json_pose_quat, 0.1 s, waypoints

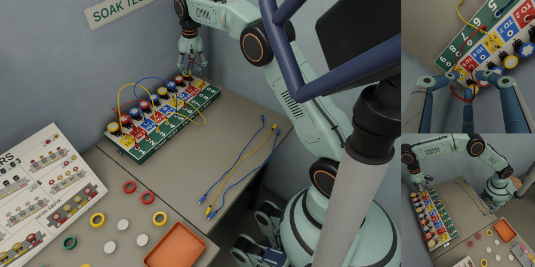R 596 -153 155, 1 -1 -100, 96 27 1, 36, tips 0 -27 146, 21 12 147, -23 13 147. Base. Camera -1 489 781, 43 -49 -76, -77 -64 -3
{"arm": {"position": [0.596, -0.153, 0.155], "rotation": [0.007, 0.603, 0.797, 0.000], "gripper": 0.036, "thumb": [0.000, -0.027, 0.146], "index": [0.021, 0.012, 0.147], "middle": [-0.023, 0.013, 0.147]}, "base": [0.000, 0.000, 0.000]}

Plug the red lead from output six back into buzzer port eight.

{"arm": {"position": [0.595, -0.154, 0.163], "rotation": [0.013, 0.603, 0.797, 0.005], "gripper": 0.035, "middle": [-0.023, 0.014, 0.147]}}
